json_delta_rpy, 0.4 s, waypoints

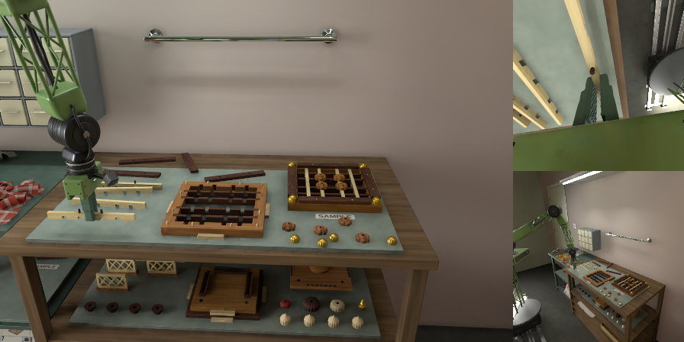R 797 -18 53, 0 0 -100, -81 -59 0, 8. Base. Camera 352 -943 625, 69 59 -42, 64 -76 -1

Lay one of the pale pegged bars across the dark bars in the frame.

{"arm": {"position": {"x": 75.3, "y": -40.9, "z": 12.2}, "rotation": {"roll": -0.1, "pitch": 1.0, "yaw": 25.6}, "grip": 0.00}, "base": {"forward": 0.1, "left": -0.1, "turn_left": 0.0}}
